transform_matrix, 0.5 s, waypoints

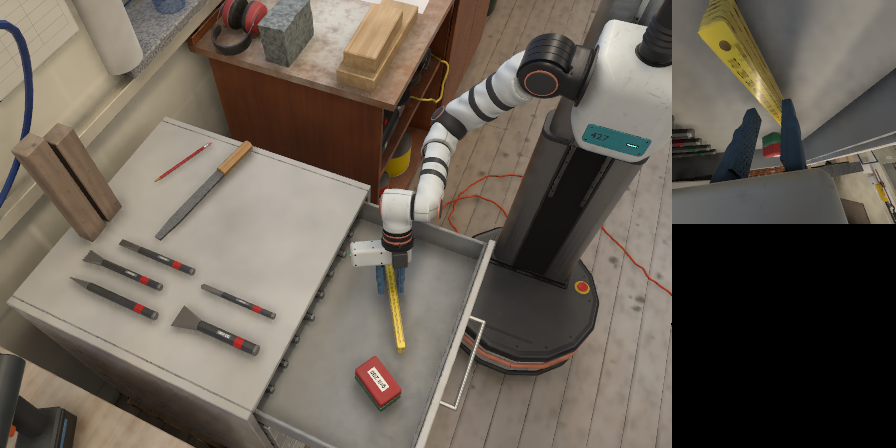R 434 -312 794, 38 21 -90, -48 88 0, 33. Camera 982 -171 1893, -49 -26 -83, -42 91 -4
matrix: -0.792 -0.477 0.382 0.434 -0.427 0.879 0.212 -0.312 -0.437 0.005 -0.899 0.794; gripper: 0.033

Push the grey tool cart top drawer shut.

matrix: -0.792 -0.477 0.382 0.434 -0.427 0.879 0.212 -0.312 -0.437 0.005 -0.900 0.873
